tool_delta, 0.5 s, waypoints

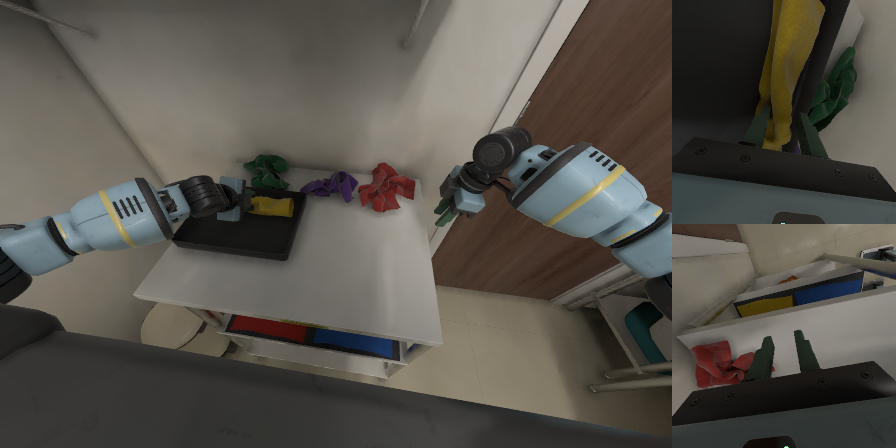R 269 427 389, -15 98 11, -17 8 -98, 29. L -265 477 499, 10 72 69, 11 -70 71, 38. Base. Head 8 50. Camera 517, 0 76 65, 100 0 0

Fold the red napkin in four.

R500500500 L501491412532500500502 B500500500
